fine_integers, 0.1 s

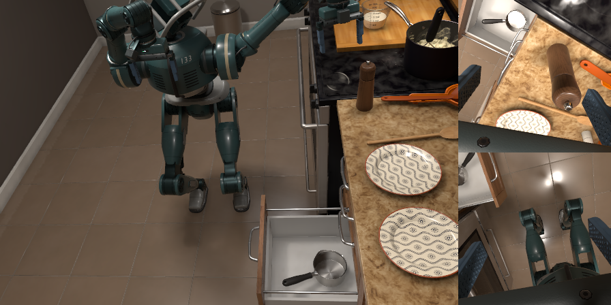R 414 45 1157, 0 0 -100, 0 -100 0, 110. L 272 609 1138, 19 7 -98, -28 96 2, 110. Camera 1473 471 1830, -72 -17 -68, -9 98 -15
41370,4504,115670,-31396,-4,-9,11000,27236,60899,113760,-4206,29152,655,11000

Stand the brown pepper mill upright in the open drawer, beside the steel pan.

41370,4494,115673,-31402,-5,-9,11000,26372,65608,113546,-4773,28542,726,11000
